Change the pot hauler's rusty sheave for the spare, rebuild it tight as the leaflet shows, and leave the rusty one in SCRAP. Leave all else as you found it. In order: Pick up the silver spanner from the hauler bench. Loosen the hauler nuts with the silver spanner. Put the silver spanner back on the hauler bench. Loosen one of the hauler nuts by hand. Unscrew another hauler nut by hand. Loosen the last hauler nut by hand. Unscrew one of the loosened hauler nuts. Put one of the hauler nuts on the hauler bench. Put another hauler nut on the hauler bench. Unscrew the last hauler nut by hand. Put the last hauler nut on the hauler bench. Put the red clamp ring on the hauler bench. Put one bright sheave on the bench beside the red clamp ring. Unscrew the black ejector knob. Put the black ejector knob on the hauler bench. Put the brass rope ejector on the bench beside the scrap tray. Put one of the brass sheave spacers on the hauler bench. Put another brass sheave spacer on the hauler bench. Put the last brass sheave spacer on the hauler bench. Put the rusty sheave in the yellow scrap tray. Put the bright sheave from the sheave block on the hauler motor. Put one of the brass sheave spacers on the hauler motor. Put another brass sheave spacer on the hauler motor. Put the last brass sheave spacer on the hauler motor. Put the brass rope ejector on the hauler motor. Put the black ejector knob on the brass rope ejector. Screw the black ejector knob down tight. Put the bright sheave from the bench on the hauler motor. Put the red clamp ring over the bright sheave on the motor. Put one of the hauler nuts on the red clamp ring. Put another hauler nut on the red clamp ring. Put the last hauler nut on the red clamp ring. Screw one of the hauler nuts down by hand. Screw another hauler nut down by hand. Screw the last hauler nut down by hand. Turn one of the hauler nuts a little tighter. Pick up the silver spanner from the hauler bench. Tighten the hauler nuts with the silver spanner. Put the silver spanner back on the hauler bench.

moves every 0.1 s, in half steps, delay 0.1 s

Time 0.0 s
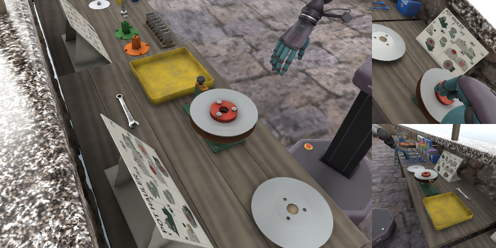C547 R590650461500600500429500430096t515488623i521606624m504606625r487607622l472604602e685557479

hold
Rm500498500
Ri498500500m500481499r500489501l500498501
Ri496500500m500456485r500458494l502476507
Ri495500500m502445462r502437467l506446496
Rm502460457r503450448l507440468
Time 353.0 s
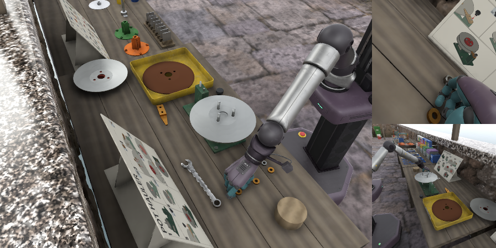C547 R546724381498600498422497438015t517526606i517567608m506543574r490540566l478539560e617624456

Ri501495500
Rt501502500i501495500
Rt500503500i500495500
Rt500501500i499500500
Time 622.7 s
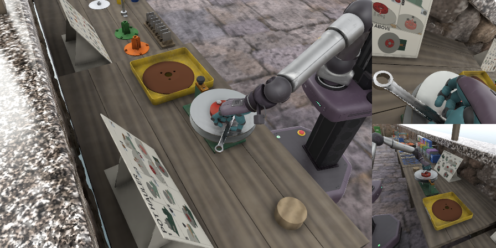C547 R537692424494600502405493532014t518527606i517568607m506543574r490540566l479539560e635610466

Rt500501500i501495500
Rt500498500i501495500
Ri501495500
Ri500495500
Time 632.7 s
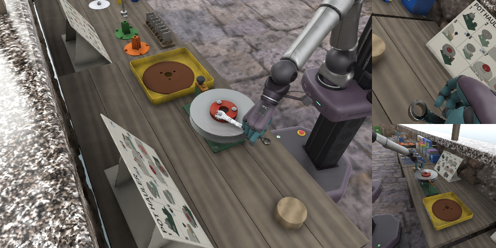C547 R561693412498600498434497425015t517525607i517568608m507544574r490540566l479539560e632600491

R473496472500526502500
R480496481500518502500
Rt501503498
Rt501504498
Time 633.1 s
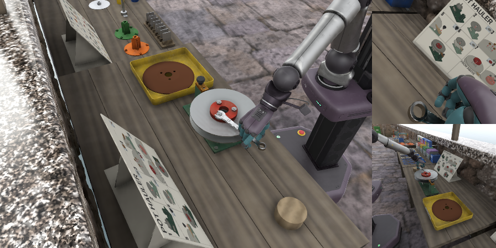C547 R557693407497600498423496436016t517524607i517568608m507544574r490540566l479539560e634601483

hold
Rt501505498
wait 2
R495498497500502500500t501506498
R491496493500506498500
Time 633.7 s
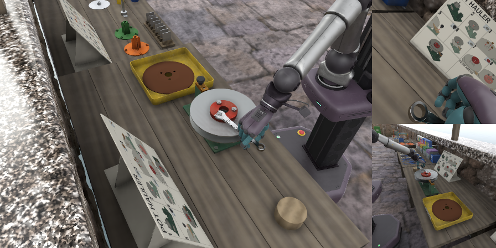C547 R556693407497600498422496437016t517524607i517568608m507544574r490540566l479539560e634602482

R488496490500508498500
R486496488500510498500t502507497
R486496488500508500500
R486496488500510500500
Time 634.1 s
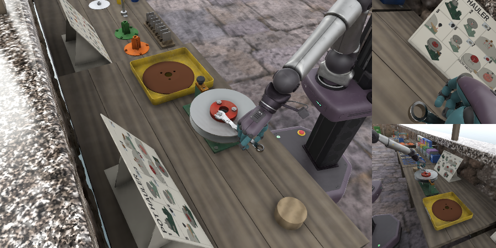C547 R555693406497600498420496440016t517525607i517568608m507544574r490540566l479539560e634602481

R486496488500510500500t502507497
R486496488500512500500t502508497
R484496489500512500500
R484496489500512500500
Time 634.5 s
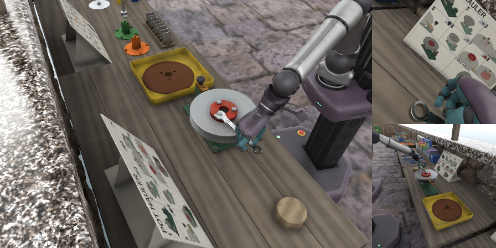C547 R553693405497600498417497444015t517525606i517568608m507544574r490540566l479539560e634603478

R484496489500510500500
R484496489500512500500
R482494487500512500500t502508497
R500500502500498500500t502509497
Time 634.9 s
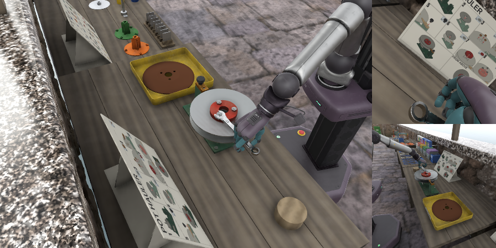C547 R552693403497600498414497449016t517525607i517568608m507544574r490540566l479539560e635605475

hold
hold
hold
Rt503509498
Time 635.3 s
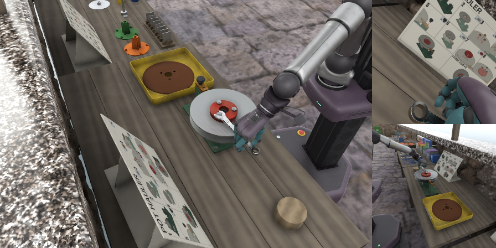C547 R552693404497600498414497449016t517525606i517568608m507544574r490540566l479539560e635604475

hold
R498498500
R505498503500494500500
R512496510500488500500
R519496515500480500500t502508498
R523494518500476500500
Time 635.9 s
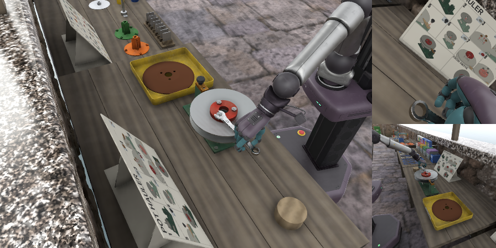C547 R553693404497600498415496447014t518527606i517568608m507544574r490540566l479539560e635604476

R521494519500478500500t501504499
R519494517500482500500t500501500
R510492510t499496501
R503490506498496500500t498494501
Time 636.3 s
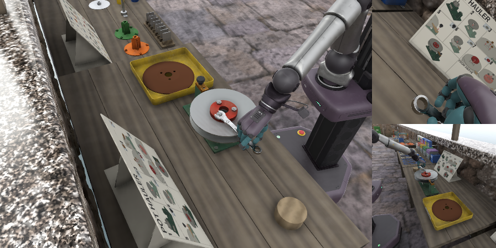C547 R556693406497600498423496437008t519533605i517568608m507544574r490540566l479539560e634602483

R492486503496504503500
R481482507495510505500
R467484522
R458490540
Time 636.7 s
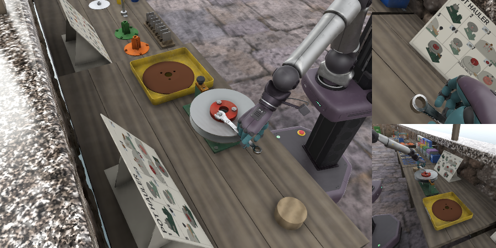C547 R554691407496600496422494438013t517527606i517568608m507544574r490540566l479539560e634601483

R451494555
R450498561
R459504554
R469510542
